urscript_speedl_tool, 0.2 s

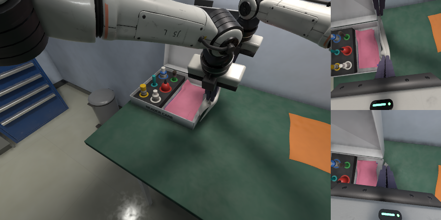R 258 328 552, 8 95 31, 86 9 -51, 3. L 156 327 380, 22 90 37, 86 0 -51, 2. Base. Head -5 46. Camera 483, 0 72 70, 100 0 0

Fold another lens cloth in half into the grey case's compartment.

speedl(in_tool([-0.006, 0.003, 0.019, 0.04, -0.02, 0.01]), a=5) # right
rq_move(248) # right
speedl(in_tool([-0.013, -0.001, 0.015, 0.00, 0.00, 0.00]), a=5) # left
rq_move(249) # left
set_base([0.000, 0.000, 0.00])
set_head([0.00, 0.00])
